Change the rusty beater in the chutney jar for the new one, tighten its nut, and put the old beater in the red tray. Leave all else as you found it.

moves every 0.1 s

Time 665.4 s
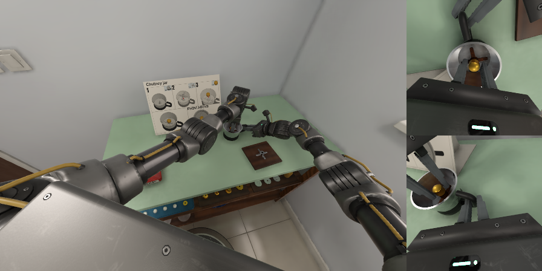C549 R562645393444555562574500567013e604596290 L542641387500600500471500404030e496585325 E518549

L499500500500564500500
L500499500500563500500
L500499500499564499500e492492510
L500500500499564499500
L499499500499564499500
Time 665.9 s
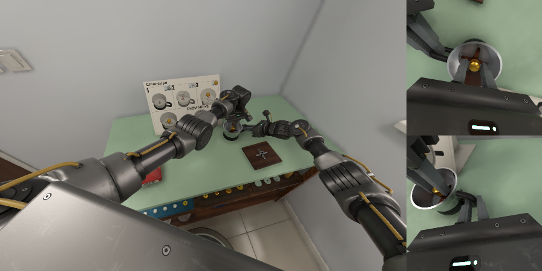C549 R562645393444555562574500567013e604596290 L542641387500600500406500467030e492584328 E518549

L499500500499563500500
L500499500499563500500
L500499500499563500500e500478507
L500499499499563499500e499489504
L500500500500563499500e499496502
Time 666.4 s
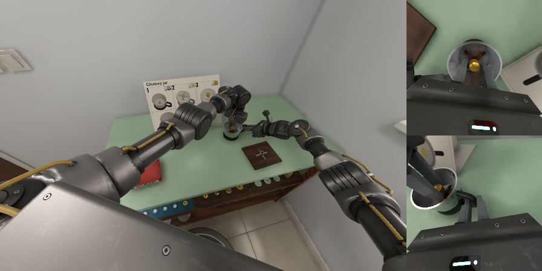C549 R562645394444555562574500567013e604596290 L542641387500600499431500572030e492575332 E518549

L500500500500564499500e499499501
L499500500500564500500e500500500
L499500500500564500500e500501500
L500500500500565500500e500501499
L500500500500557500470e500503499
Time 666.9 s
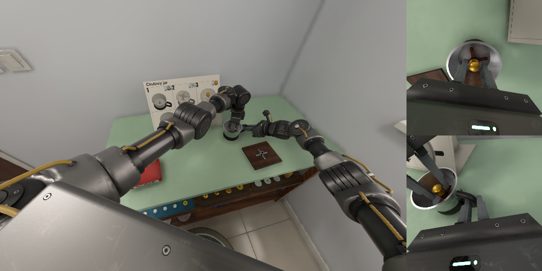C549 R562645393444555562574500567013e604596290 L542641387500600500528500596030e491575332 E518549

L500500500500518500500e500511496
L500500500500473500500
L500500500500444500500
L500500500500436500500
L500500499500435500500
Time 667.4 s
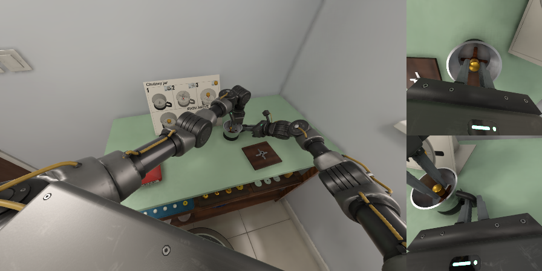C549 R562645394444555562574500567013e604596290 L542641387500600499476501597023e492582329 E518549

L500500499501435500500
L500500499501436501500
L500500499500436500500
L500499499500436500500
L500499499500436501500
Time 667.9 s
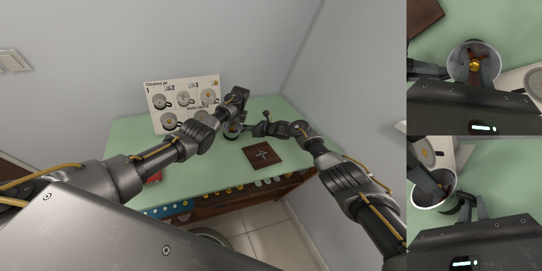C549 R562645393444555562574500567013e604596289 L541641387500600499404500528023e495586325 E518549

L500500499500435501500
L500500499500436501500
L500500499501436501500
L500500500500436501500e509480500
L500500500500436500500e505488500
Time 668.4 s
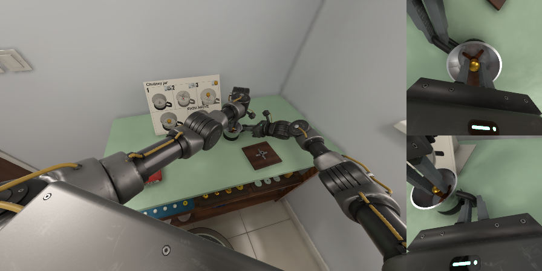C549 R562645394444555562574500567013e604596290 L541641387500600500421499438023e500578324 E518549

L500500500500437500500e502496500
L500500500501437500500e501501499
L500500500500436501500e499501500
L501500500500436501500e499500500
L500500500500436500500e500500499
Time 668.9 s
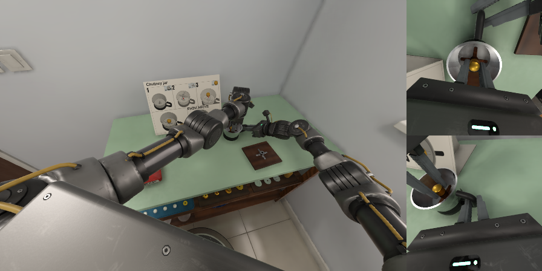C549 R562645394444555562574500567013e604596290 L542641387499600499524499403023e500577325 E518549

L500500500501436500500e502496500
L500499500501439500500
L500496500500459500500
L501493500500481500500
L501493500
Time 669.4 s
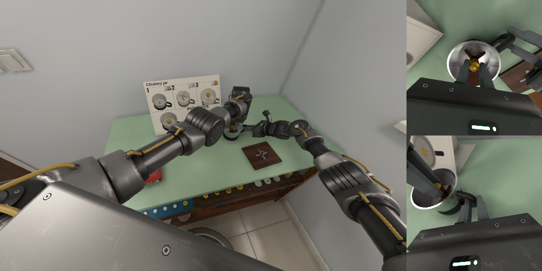C549 R562645393444555562574500567013e604596290 L542640387500600500580500440023e501574325 E518549

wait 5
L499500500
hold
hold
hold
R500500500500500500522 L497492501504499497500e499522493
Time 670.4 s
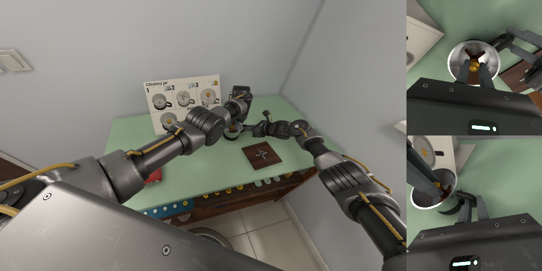C549 R562645393444555562574500567013e604596290 L542639387500600500579500439023e501573325 E518549

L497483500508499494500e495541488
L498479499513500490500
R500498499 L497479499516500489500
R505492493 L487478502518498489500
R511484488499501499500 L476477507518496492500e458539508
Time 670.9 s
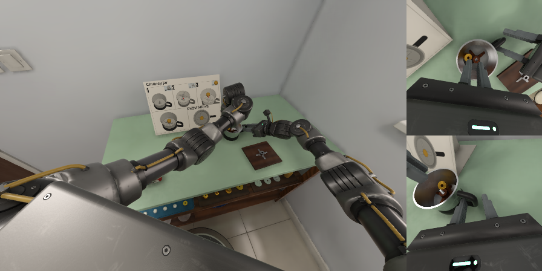C549 R563644392444555562574500567035e605596289 L538629388516596524581501441006e494594321 E518549

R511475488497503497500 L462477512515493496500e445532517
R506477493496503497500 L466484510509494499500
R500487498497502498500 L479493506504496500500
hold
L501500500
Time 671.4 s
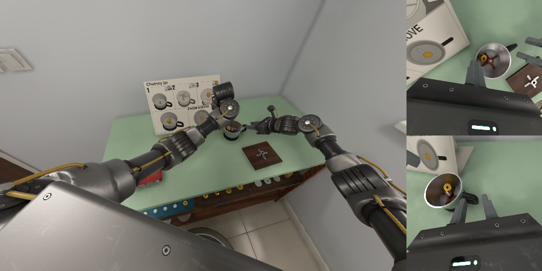C549 R565637390448559561576500565035e611594286 L528624391516592536585506447000e479603325 E518549

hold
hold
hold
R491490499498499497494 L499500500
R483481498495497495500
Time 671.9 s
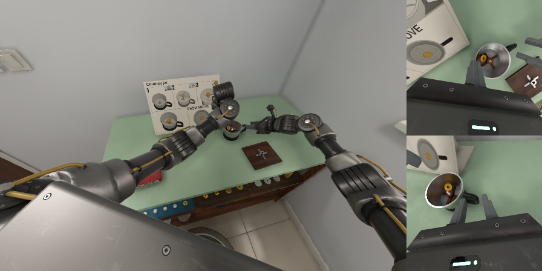C549 R563635390448561560576500565035e611594287 L528624391516592535585506447000e478603326 E518549

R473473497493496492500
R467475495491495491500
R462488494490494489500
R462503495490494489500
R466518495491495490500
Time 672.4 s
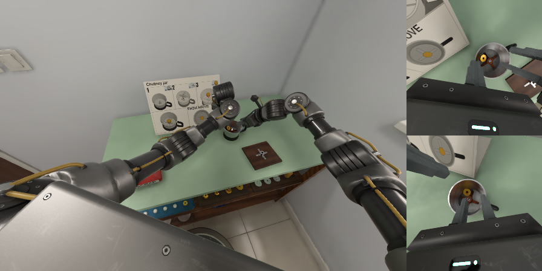C549 R548630387455576546570498572029e601582298 L528624391516592536585506447000e479603326 E518549

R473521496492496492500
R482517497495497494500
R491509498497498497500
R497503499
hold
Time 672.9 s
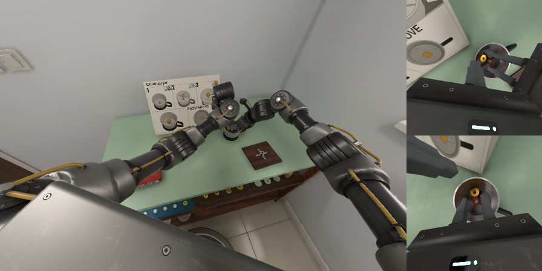C549 R541635386458582539567499574029e591579303 L528624391516592536585506447000e479603326 E518549

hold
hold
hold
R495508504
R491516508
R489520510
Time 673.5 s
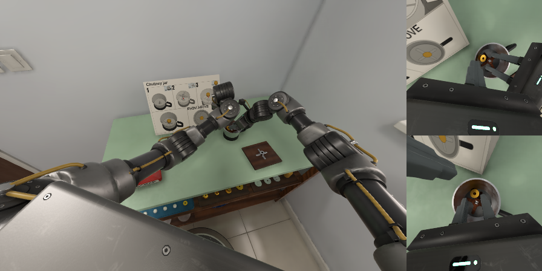C549 R539638388458582539567499574029e588579304 L528624391515592536585506447000e478603326 E518549

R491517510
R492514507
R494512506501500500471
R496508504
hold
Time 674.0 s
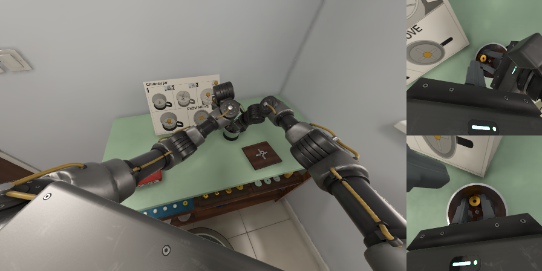C549 R536645391458582539567499574022e580579305 L528624391516592536585506447000e479603326 E518549

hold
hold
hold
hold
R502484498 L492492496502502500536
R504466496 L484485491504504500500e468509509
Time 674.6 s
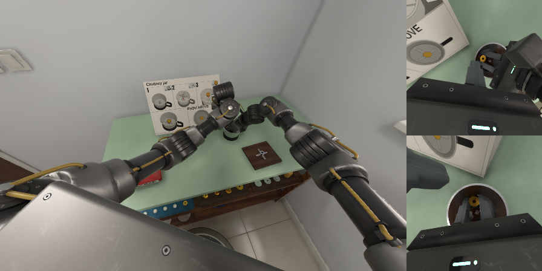C549 R536644391458582539567499574021e581579305 L528623390516592536584506447000e477603326 E518549

R509449491498501503500 L480479484507507500500
R511445484497502508500 L483478477509509499500
R515450477495504514500 L492480473511511499500
R520457473494505518500 L502483473511512499500
R522466472493505520500 L510487473511512500500
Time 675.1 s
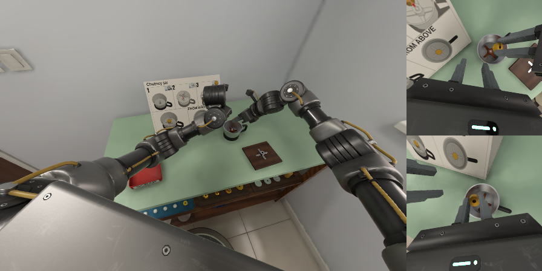C549 R542621384449577538570512571021e598576301 L522614381523585547576515437036e460607330 E518549

R522469472493505520500e541508478 L512488474511512500500
R519470472493506520500e543505475 L511489474511512500500
R518470471493506520500e544502473 L511488474511512499500
R518471471493505521500e542502471 L511488473511512499500
R519471471492504522500e537505470 L512488473511512499500
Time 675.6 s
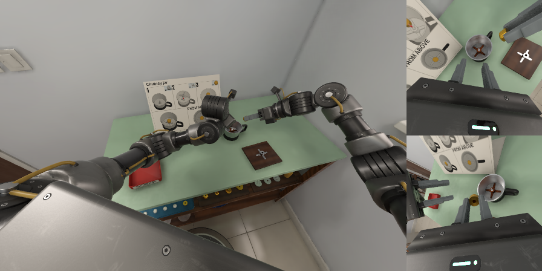C549 R551608372432564536569538562021e618578289 L527609370532577556564526428036e454608331 E518549

R518471471492502521500 L512489474511512500500
R515472471492499521500 L512488475512512499500
R511475472493495520500e519504479 L512487474512512499500
R508478473494492520500e515501485 L512485473511512498500
R506480474494489519500e511497490 L513483471510512498500
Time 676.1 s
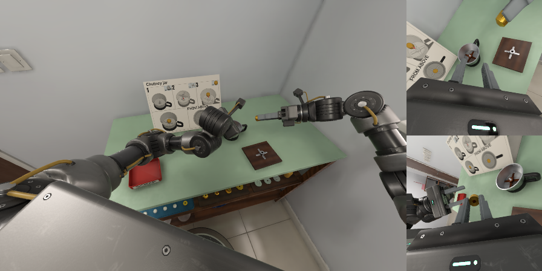C549 R558594357413540528548567556021e629581279 L533602356545564563549541423036e450606333 E518549

R504483475494488518500e508495494 L515481470510513497500
R503483476494487517500e505493498 L516477469509513496500
R503484477495487517500e504493499 L517474468508513495500
R502484476495486517500e501494501 L518471467506512493500
R502484476495486517500e500494502 L519469467505511492500
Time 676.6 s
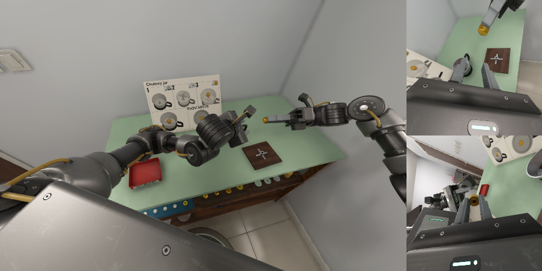C549 R560587346401515506515582555021e631578277 L541591342562551560536550421036e452602335 E518549

R503483476495487517500e501495501 L519469468504511492500
R503484476495487517500e501496501 L518468469503511492500
R503484476495487517500 L518468469503511492500
R502485477495487517500 L518468469503510492500
R502484477495487517500 L517470472503510493500e525494497
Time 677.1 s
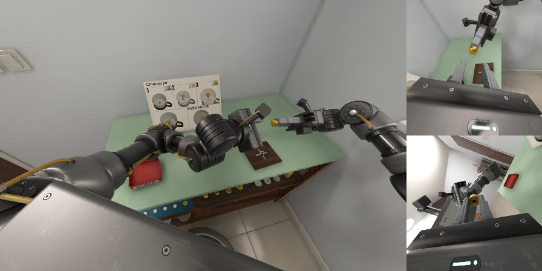C549 R561580336401490487484586549021e631577278 L549578328576540551529550418036e463599334 E518549

R502484476495486516500 L514474476502508493500
R503484477495487516500 L509482484502506495500
R502486479496488515500 L505490491
R501491485497492511500
R500495492
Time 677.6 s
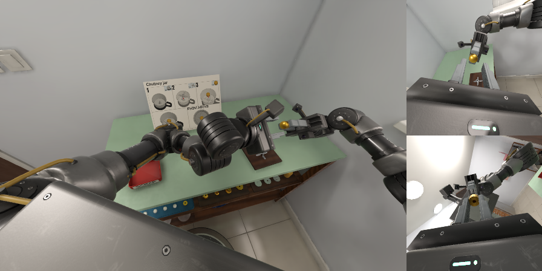C549 R563573326412464469454581536021e630579278 L554569320584532545525551417036e469598334 E518549

L500500499
R500499499500499500500 L500500499
hold
hold
hold
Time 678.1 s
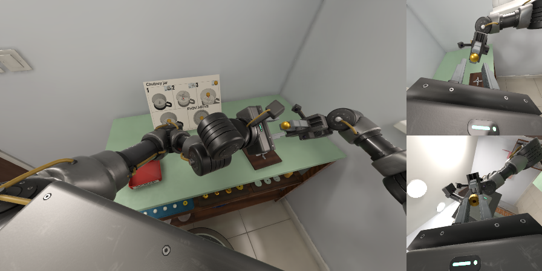C549 R563572324414461467451580534021e630579278 L554569320584532545525551417036e469597333 E518549

L509504505
L519507509
R500500500 L523509511
L519507510
L513505507
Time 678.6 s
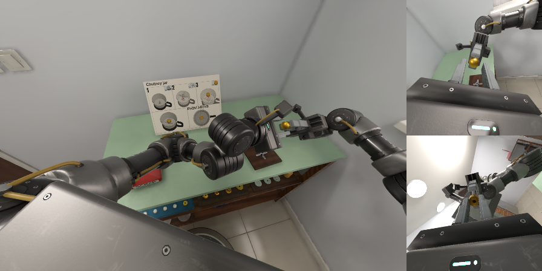C549 R563572324414461467451580534021e629579278 L561571323584532544524550417036e475605326 E518549

L507502504
L502500502
hold
hold
L500500500500500500464
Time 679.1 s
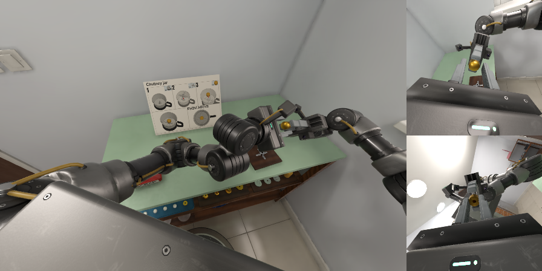C549 R563572324414461467451580534021e630579278 L563572324584532545525551417036e478607323 E518549

hold
L500500500
hold
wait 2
R499500500500500500515
hold
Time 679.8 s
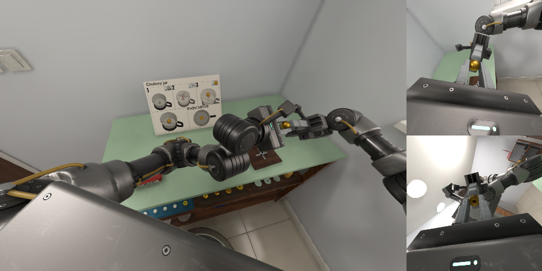C549 R563572324414461467451580534024e630579278 L563572324584532545525551417022e478607323 E518549

hold
hold
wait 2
R507504504500501499500
R518512511501502498500
R525522518503504494500 L492499502500499501500e492492511
